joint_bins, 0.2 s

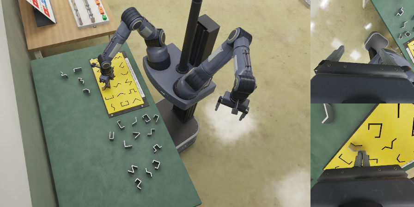R joints -35 46 -45 111 18 34 40, 427 -199 52, 0 0 -100, -82 -57 0, 2. L joints 12 -23 -26 89 -26 98 -16, 151 501 387, 0 0 -100, 47 -88 0, 110. Torso joints 579. Base. Camera 871 778 1457, -36 -41 -84, -80 60 6

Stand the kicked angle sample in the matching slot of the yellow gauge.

130 128 130 128 130 128 128 0 128 128 128 128 128 128 128 255 128 128 128 128
